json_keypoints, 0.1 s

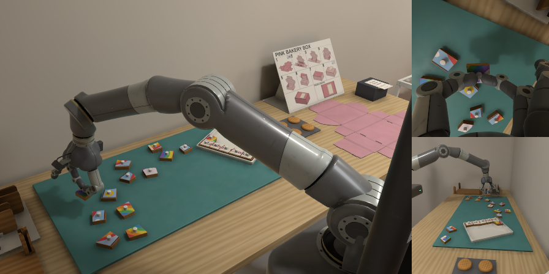R 746 360 81, 12 12 -99, 95 27 15, 5, tips 0 -17 158, 30 109 169, 0 11 160, -30 108 171. Base. Camera -216 596 806, 70 -51 -51, -59 -81 0
{"arm": {"points": [732.0, 346.1, 199.6, 734.4, 357.1, 79.5, 758.0, 363.6, 83.1], "thumb": [0.0, -16.6, 158.2], "index": [30.3, 108.7, 169.1], "middle": [0.0, 11.4, 160.5], "ring": [-30.3, 107.5, 170.5]}, "base": [0.0, 0.0, 0.000]}

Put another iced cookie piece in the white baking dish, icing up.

{"arm": {"points": [724.5, 297.1, 207.4, 731.9, 307.0, 87.6, 751.7, 307.2, 90.5], "thumb": [0.0, -10.8, 155.2], "index": [30.3, 101.0, 173.9], "middle": [0.0, 2.9, 155.9], "ring": [-30.3, 109.3, 169.2]}}
